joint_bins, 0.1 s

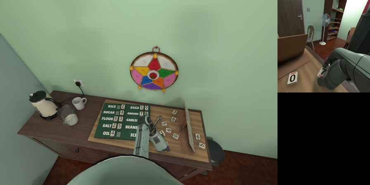R joints 23 5 85 -40 -112 155, 343 -292 70, 2 -46 -89, -100 -6 0, 20, tips 19 30 148, 20 86 150, 8 52 79, -13 50 71. Torso joints 811. Base. Head -16 49. Camera 105 -23 968, 63 -19 -75, -28 -96 0

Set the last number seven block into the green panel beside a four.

114 122 137 125 133 114 12 128 128 128 128 128 128 128 129 127 128 129 127 128 128 128 128 128 128
